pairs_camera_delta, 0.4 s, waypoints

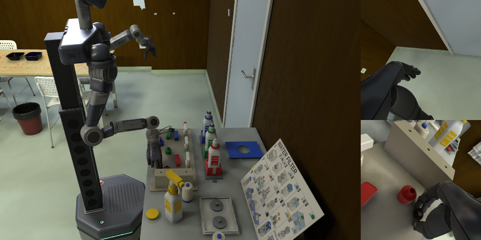R -115 248 1427, 0 85 53, 17 52 -84, 19, tips 15 30 124, 24 65 125, 6 63 125, -9 40 63, -21 39 57. L -219 -457 1994, 0 85 53, -59 43 -68, 96, tips 15 12 123, 21 -106 124, 4 -106 125, -13 -107 122, -28 -104 102. Base. Camera 986, 0 -85 -53

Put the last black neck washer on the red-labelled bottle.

R: position x=+1 y=-12 z=-8 grip=-15 thumb thumb_x=+1 thumb_y=+6 thumb_z=-1 index index_x=-1 index_y=-4 index_z=-1 middle middle_x=+0 middle_y=-3 middle_z=-1 ring ring_x=+0 ring_y=+0 ring_z=-4 little little_x=+0 little_y=+1 little_z=-3 | L: position x=+0 y=+0 z=+0 rotation rx=+0.1 ry=+0.0 rz=+0.0 | base forward=+0 left=+0 turn_left=+0.0
